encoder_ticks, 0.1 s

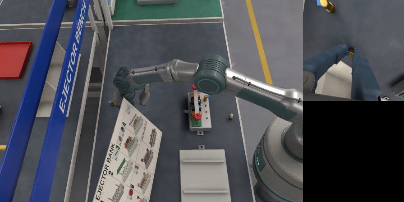R joints 9 69 50 1 60 -123, 767 -118 42, 1 1 -100, -92 -39 -1, 19. Torso joints 269. Base. Camera 469 581 1227, 15 -54 -83, -98 -18 -6
2154,2837,2614,2058,2735,650,19,269,0,0,2048

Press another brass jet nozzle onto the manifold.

2159,2749,2714,2055,2724,819,10,269,0,0,2048
